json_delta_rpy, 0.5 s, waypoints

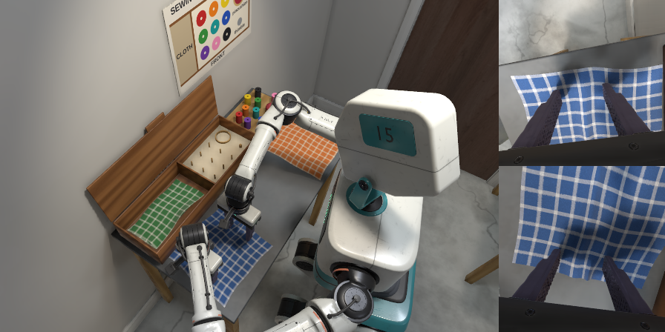R 391 56 28, 0 0 -100, 96 -28 0, 66. L 444 223 27, -1 0 -100, 96 -28 -1, 64. Base. Camera 202 528 1107, 19 -55 -81, -94 -34 1

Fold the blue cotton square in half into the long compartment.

{"right": {"position": {"x": 6.3, "y": -0.6, "z": -8.9}, "rotation": {"roll": 0.0, "pitch": 0.0, "yaw": -2.6}, "grip": 0.44}, "left": {"position": {"x": 12.1, "y": -3.7, "z": -9.5}, "rotation": {"roll": 0.0, "pitch": 0.1, "yaw": -2.4}, "grip": 0.44}}
